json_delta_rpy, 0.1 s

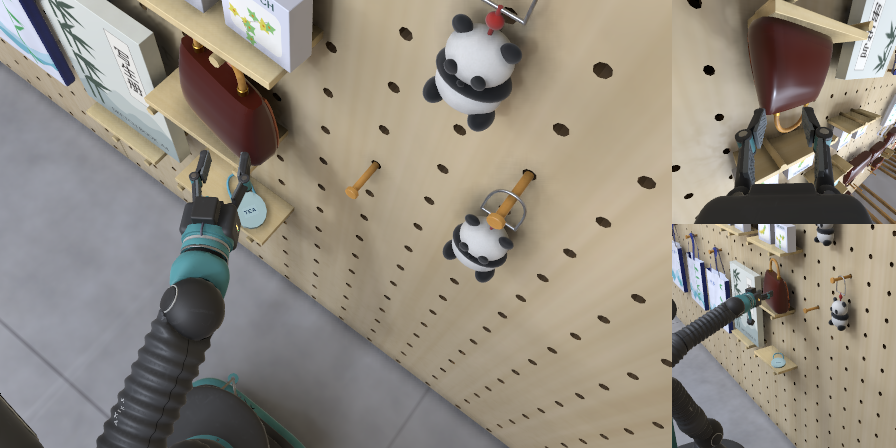R 437 175 946, 84 53 -13, -54 83 -9, 47. Camera 151 -195 1734, 36 21 -91, 61 -79 5

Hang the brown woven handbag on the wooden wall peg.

{"arm": {"position": {"x": 6.6, "y": 1.0, "z": 13.9}, "rotation": {"roll": 1.1, "pitch": -1.4, "yaw": -0.6}}}
